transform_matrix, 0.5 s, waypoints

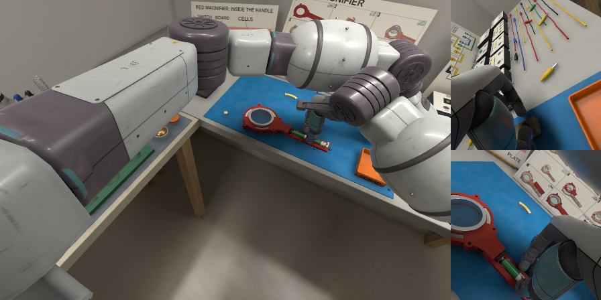R 692 -2 27, -3 -1 -100, 97 25 -3, 15, tips 21 40 154, 30 75 155, 6 76 154. L 795 -226 23, 18 3 -98, -11 99 1, 8, tips 24 -38 133, 26 -78 136, 9 -54 91. Base. Camera 204 34 499, 53 27 -80, 46 -89 0
right matrix: -0.247 0.968 -0.030 0.692 0.969 0.247 -0.012 -0.002 -0.004 -0.032 -0.999 0.027; gripper: 0.015; thumb: 0.021 0.040 0.154; index: 0.030 0.075 0.155; middle: 0.006 0.076 0.154
left matrix: -0.978 -0.110 0.179 0.795 -0.107 0.994 0.026 -0.226 -0.181 0.006 -0.984 0.023; gripper: 0.008; thumb: 0.024 -0.038 0.133; index: 0.026 -0.078 0.136; middle: 0.009 -0.054 0.091
base: 0.000 0.000 0.000

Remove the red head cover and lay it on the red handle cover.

right matrix: -0.245 0.969 -0.021 0.694 0.969 0.245 -0.012 -0.003 -0.007 -0.023 -1.000 0.010; gripper: 0.012; thumb: 0.023 0.043 0.153; index: 0.029 0.074 0.155
left matrix: -0.981 -0.110 0.162 0.803 -0.108 0.994 0.021 -0.192 -0.163 0.003 -0.987 0.053; middle: 0.009 -0.054 0.093
